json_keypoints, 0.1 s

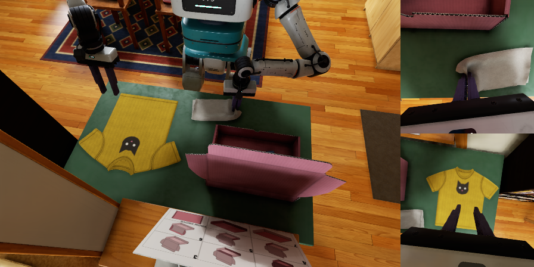R 507 -300 251, 21 0 -98, 0 -100 0, 40. L 337 160 20, 1 -4 -100, 17 -98 4, 4. Base. Camera 968 180 903, -46 -15 -87, -22 97 -5
{"right": {"points": [482.4, -299.5, 368.0, 507.1, -269.7, 250.5, 507.2, -329.9, 250.7]}, "left": {"points": [336.0, 164.7, 139.7, 339.2, 148.1, 20.3, 335.0, 171.9, 19.3]}, "base": [0.0, 0.0, 0.000]}

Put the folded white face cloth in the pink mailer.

{"right": {"points": [482.4, -299.7, 368.1, 507.2, -269.9, 250.7, 507.2, -330.1, 250.8]}, "left": {"points": [340.9, 151.0, 165.2, 342.8, 136.9, 45.6, 339.3, 156.6, 44.9]}}
